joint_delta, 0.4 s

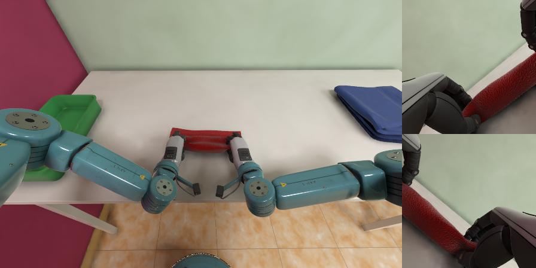R joints 71 37 -109 123 -26 -87 109, 498 -104 824, 61 9 -79, 79 0 61, 14, tips 17 37 122, 21 64 125, 4 67 124. L joints 86 23 -125 119 -14 -96 124, 505 67 823, 61 -9 -79, -79 0 -61, 11, tips 17 -39 121, 21 -62 124, 4 -67 124. Torso joints 242. Base. Head 0 50. Camera 172 0 1292, 64 0 -77, 0 -100 0

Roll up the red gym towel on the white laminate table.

R496497492490473496510486t499507498i499492498m500495499 L481503506488467496492489t499493498i500507498m500505500 B500500500
